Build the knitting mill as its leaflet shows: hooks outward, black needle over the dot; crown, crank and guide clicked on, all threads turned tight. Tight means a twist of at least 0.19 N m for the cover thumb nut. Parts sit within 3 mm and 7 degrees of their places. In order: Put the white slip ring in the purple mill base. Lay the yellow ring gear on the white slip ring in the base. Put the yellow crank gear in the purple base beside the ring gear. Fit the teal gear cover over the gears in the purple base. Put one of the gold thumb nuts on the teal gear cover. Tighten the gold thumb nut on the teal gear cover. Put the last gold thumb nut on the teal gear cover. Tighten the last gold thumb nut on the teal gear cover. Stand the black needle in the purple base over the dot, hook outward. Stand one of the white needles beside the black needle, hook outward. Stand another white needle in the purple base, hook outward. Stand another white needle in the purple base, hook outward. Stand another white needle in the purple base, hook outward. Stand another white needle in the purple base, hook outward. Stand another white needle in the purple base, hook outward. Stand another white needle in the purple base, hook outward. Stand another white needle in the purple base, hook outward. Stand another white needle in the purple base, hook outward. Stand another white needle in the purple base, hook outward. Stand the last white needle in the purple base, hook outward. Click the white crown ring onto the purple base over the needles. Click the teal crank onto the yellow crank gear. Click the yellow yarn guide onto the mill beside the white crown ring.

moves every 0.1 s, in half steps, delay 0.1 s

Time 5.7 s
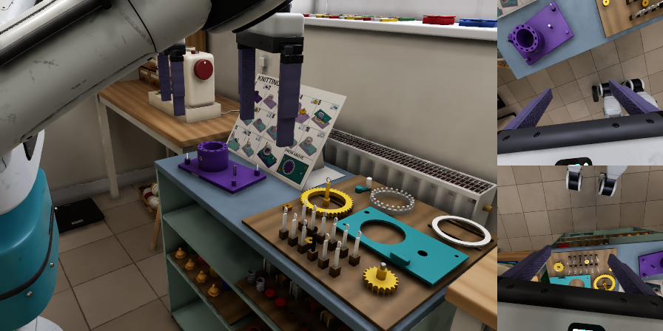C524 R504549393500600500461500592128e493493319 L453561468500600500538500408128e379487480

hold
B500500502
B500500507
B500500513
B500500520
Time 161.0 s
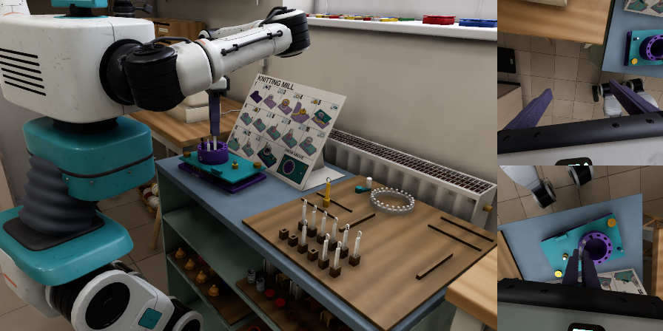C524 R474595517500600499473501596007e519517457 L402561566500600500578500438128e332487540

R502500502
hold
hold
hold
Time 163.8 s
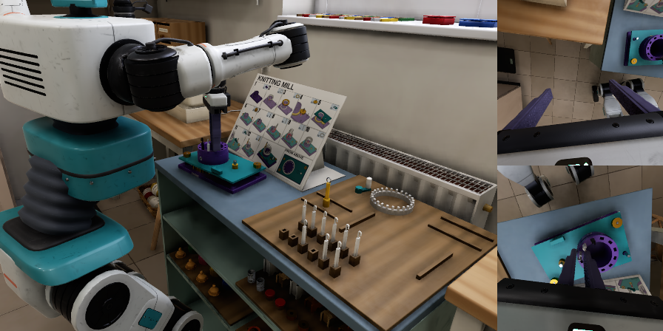C524 R475606517500600500473500596016e519523458 L402561566500600500578500438128e332487540

R527438451500496500500
R552482409498492500500e553480411
R564504389498490500500
R563510385498488500500
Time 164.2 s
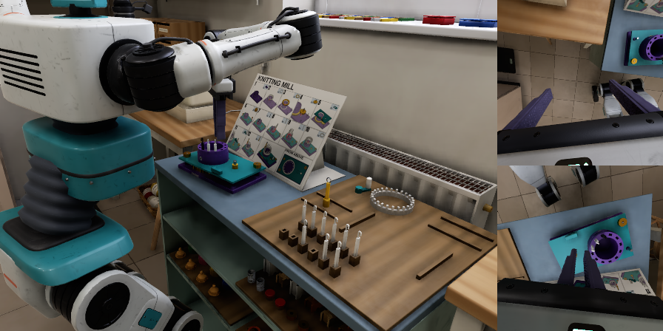C524 R480595506500600500470500595016e525517447 L402561566500600500578500438128e332487540

R561512385498488500500
R563512385498488500500
R563512385498488500500
R563512385498488498500e503520354
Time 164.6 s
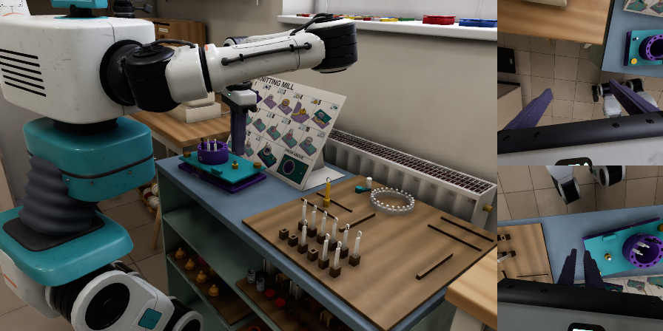C524 R494597481499600501461499592016e535520418 L402561566500600500578500438128e332488540

R563512383498488498500e485524353
R563512385498490500500
R563512385498490500500
R563512385498488498500
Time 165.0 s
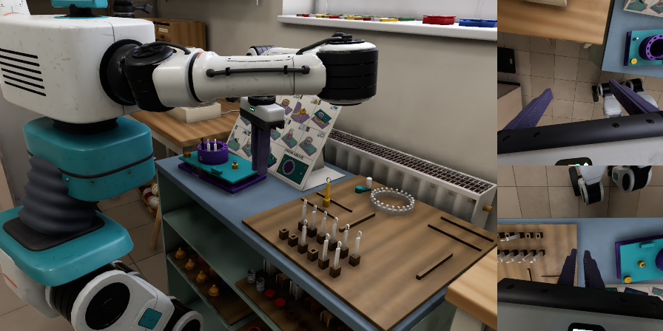C524 R508599456499600501454499589016e532526384 L402561566500600500578500438128e332487540

R563512385496488499500
R563512383496488499500
R563514385498488498500e406540407
R556512394498490498500e416534432
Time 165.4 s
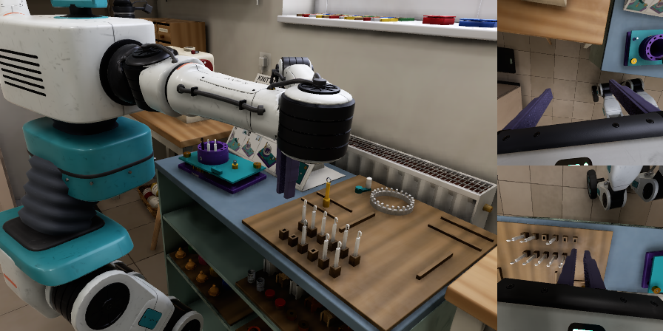C524 R521601431499600501446499584016e514536356 L402561566500600500578500438128e332487540

R534508434e452520467
R512504476
hold
R502502498498500500500
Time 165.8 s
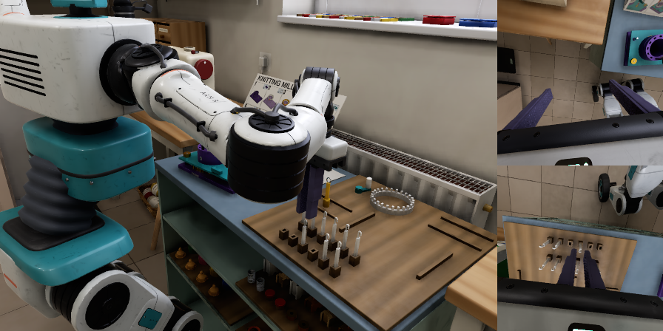C524 R529603416500600501442499581016e502541346 L402560566500600500578500438128e332487540

hold
R500500500
hold
hold
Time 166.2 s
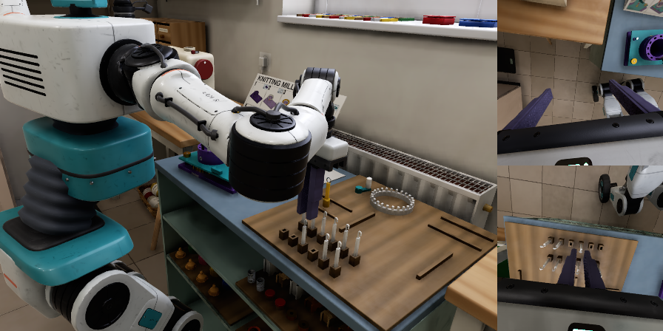C524 R529603416500600500442500581016e502540346 L402561566500600500578500438128e332487540

R500522500
R500542500
R500548500
R500544500
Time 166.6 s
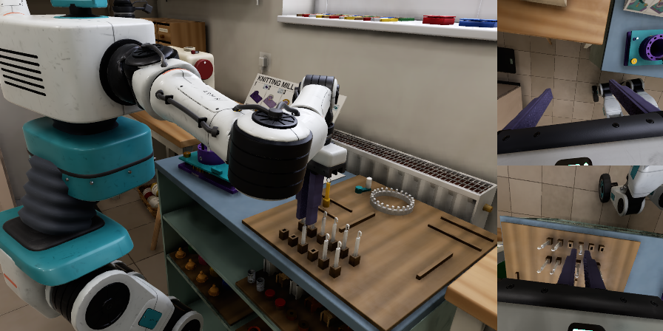C524 R529608416500600500442500581016e503540346 L402561566500600500578500438128e332487540

R500530500
R500514500
hold
hold
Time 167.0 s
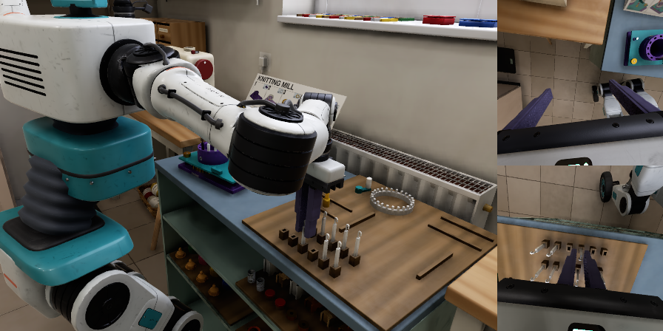C524 R529615416500600500442500581016e503539347 L402561566500600500578500438128e332487540

R500500500500500500484
hold
hold
hold
